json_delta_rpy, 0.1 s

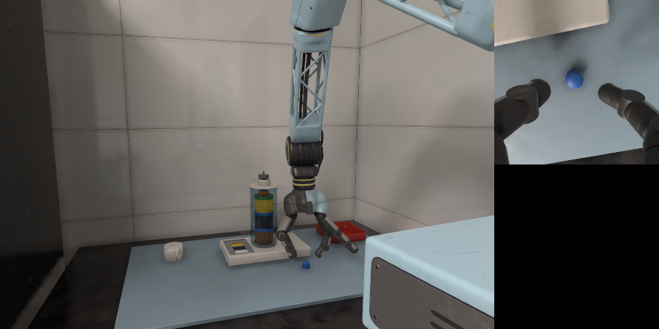R 706 -40 60, -1 -5 -100, -34 -94 5, 49, tips 0 -39 175, 30 121 160, 0 33 178, -30 121 160. Camera -33 414 415, 93 -35 -13, -36 -93 -1

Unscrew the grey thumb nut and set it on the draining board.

{"arm": {"grip": 0.30}}
